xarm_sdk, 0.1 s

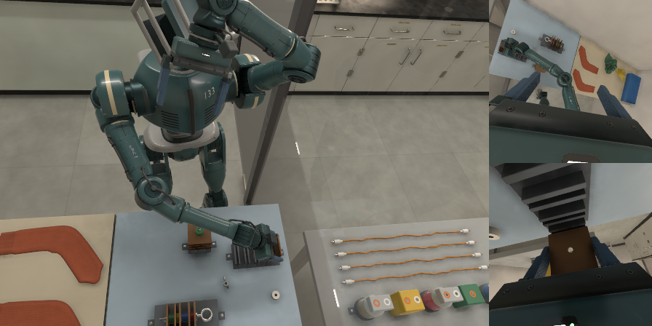R 530 208 66, 13 66 -74, -98 20 1, 75. L 343 -48 654, 43 -35 -83, -13 -93 33, 110. Base. Camera 805 -149 1153, -49 27 -83, 32 94 12
right.set_servo_cartesian([529.6, 207.9, 66.0, 179.5, 42.3, -102.0])
right.set_gripper_position(583)
left.set_servo_cartesian([342.6, -47.9, 653.6, 158.3, -26.4, 2.1])
left.set_gripper_position(850)
base.move(0.0, 0.0, 0.0)

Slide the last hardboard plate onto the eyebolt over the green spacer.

right.set_servo_cartesian([527.7, 198.0, 91.3, 185.6, 41.7, -93.2])
right.set_gripper_position(506)
left.set_servo_cartesian([342.3, -48.1, 653.8, 158.3, -26.4, 2.1])
base.move(-0.1, -0.1, 0.0)
